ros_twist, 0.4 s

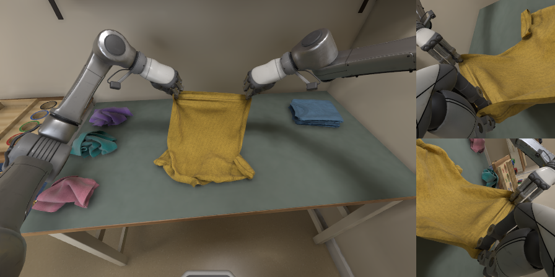R 702 -161 999, 53 11 -84, -20 98 0, 0, tips 20 60 129, 28 66 138, 6 46 130, -11 51 131. L 706 131 999, 53 -12 -84, 22 97 0, 0, tips 19 -53 131, 26 -64 137, 6 -57 135, -12 -52 132. Base. Head 0 46. Camera 139 0 1347, 69 0 -72, 0 -100 0

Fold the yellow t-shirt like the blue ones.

right_twist: {linear: {x: -0.107, y: 0.003, z: 0.152}, angular: {x: 0.00, y: 0.00, z: 0.11}}
right_gripper: {position: 0.000}
right_thumb: {thumb_x: 0.000, thumb_y: 0.000, thumb_z: 0.000}
right_index: {index_x: 0.000, index_y: 0.000, index_z: 0.000}
right_middle: {middle_x: 0.000, middle_y: 0.000, middle_z: 0.000}
right_ring: {ring_x: 0.000, ring_y: 0.000, ring_z: 0.000}
left_twist: {linear: {x: -0.109, y: 0.002, z: 0.151}, angular: {x: 0.00, y: -0.01, z: -0.10}}
left_gripper: {position: 0.000}
left_thumb: {thumb_x: 0.000, thumb_y: 0.000, thumb_z: 0.000}
left_index: {index_x: 0.000, index_y: 0.000, index_z: 0.000}
left_middle: {middle_x: 0.000, middle_y: 0.000, middle_z: 0.000}
left_ring: {ring_x: 0.000, ring_y: 0.000, ring_z: 0.000}
cmd_vel: {linear: {x: 0.000, y: 0.000}, angular: {z: 0.000}}
head: {pan: 0.00, tilt: 0.00}
